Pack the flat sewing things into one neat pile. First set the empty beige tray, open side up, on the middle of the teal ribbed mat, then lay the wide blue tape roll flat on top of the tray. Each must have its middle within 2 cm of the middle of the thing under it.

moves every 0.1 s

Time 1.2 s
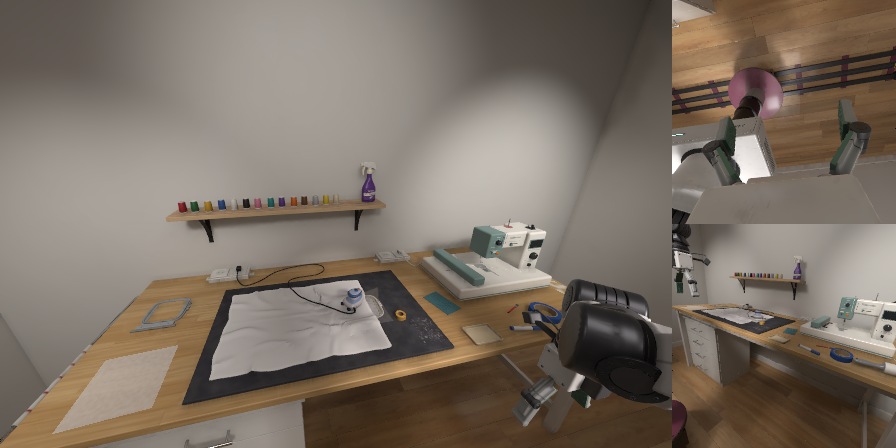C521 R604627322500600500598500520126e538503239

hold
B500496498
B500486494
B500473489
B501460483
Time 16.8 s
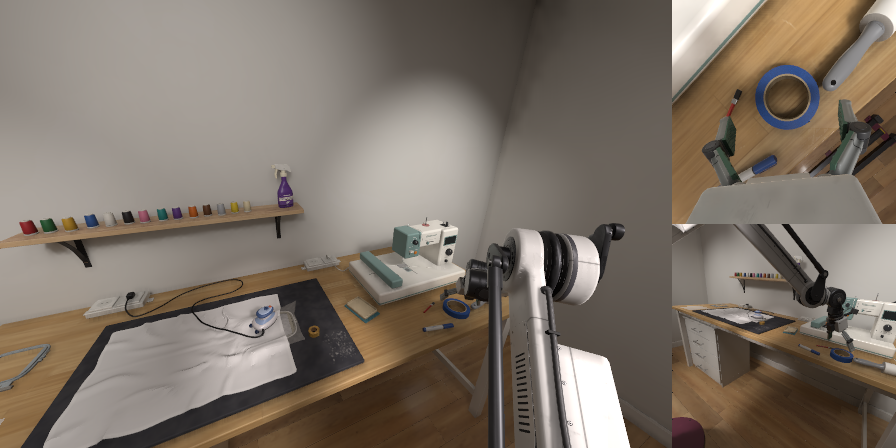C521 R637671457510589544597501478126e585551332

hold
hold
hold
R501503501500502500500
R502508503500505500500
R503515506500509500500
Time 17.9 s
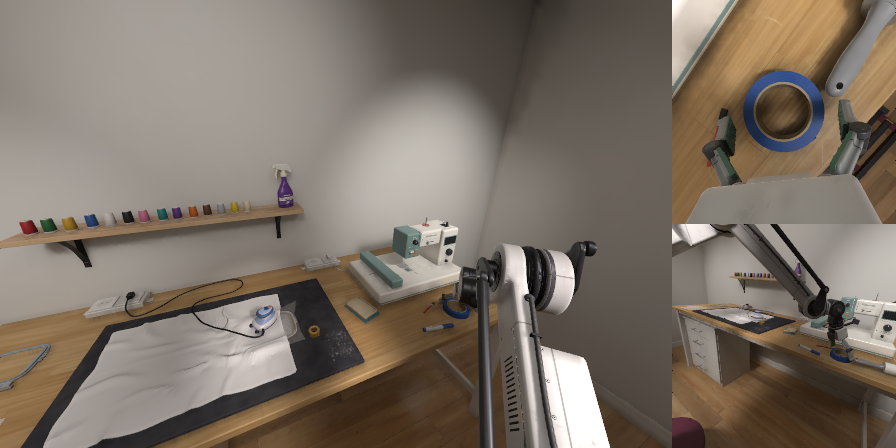C521 R639682462516589543593500464126e586562339

R502511505
R501506503500500499460
R501503501500500500460
R500502501500500500460
R500501500500500500460
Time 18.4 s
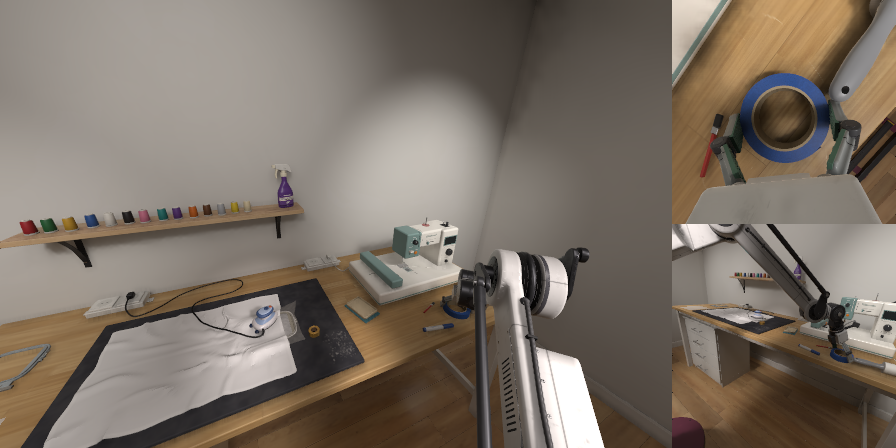C521 R640685464516589543593500464108e587566341

R500501500500500500490
R500501500500500500490
R500501500500500500490
hold
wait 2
R500497500
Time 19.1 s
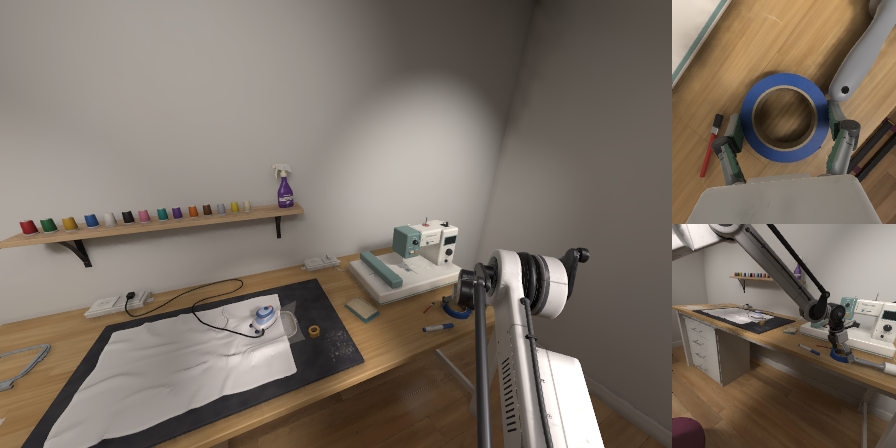C521 R640685464516589543593500464107e587566341

R500492500
R499478500
R496465499
R484455496
R470452492
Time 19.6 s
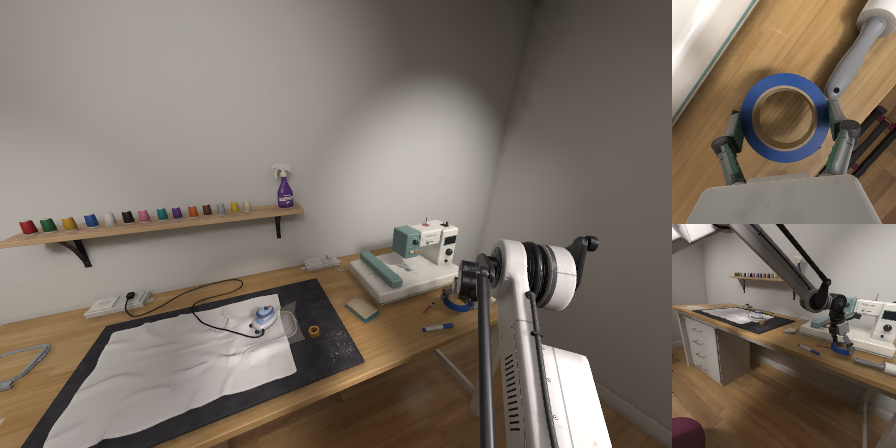C521 R637673463516589542593500464107e584559338

R455459488500499500500
R445469485
R438480484500498500500
R435487483
R434493483500498500500
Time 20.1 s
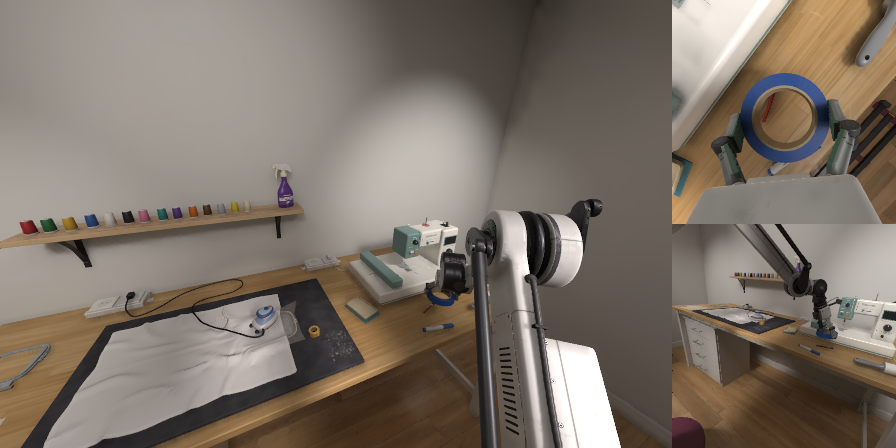C521 R612662457516589543594500466107e572542330

R433497482
R433499482
R433499482499498500500
R433500483
R433500483
